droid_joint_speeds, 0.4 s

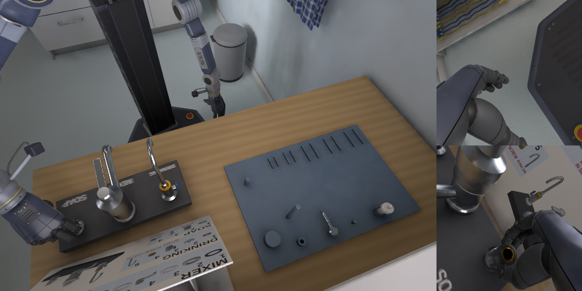R joints 85 54 -78 83 70 -63 -30, 480 -428 881, 0 0 -100, 95 32 0, 27, tips 14 26 124, 24 68 125, 6 68 125, -10 41 58, -21 40 52. L joints -12 -19 14 37 23 -12 -24, 82 239 436, -49 0 -87, -87 0 49, 96, tips 15 12 123, 21 -106 124, 4 -106 125, -13 -107 122, -28 -104 102. Torso joints 605. Base. Camera 803 -199 1505, -42 28 -86, 57 82 0

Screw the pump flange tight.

[-0.09, -0.41, -0.02, 0.53, -1.79, -0.36, 2.45, 0.88, 0.001, -0.003, 0.000, 0.000, 0.000, 0.000, 0.000, 0.000, 0.000, 0.000, 0.005, -0.002, 0.000, 0.000, 0.000, 0.00, 0.00, 0.00, 0.00, 0.00, 0.00, 0.00, 0.00, 0.000, 0.000, 0.000, 0.000, 0.000, 0.000, 0.000, 0.000, 0.000, 0.000, 0.000, 0.000, 0.000, 0.000, 0.000, 0.000, 0.000, 0.000, 0.000]
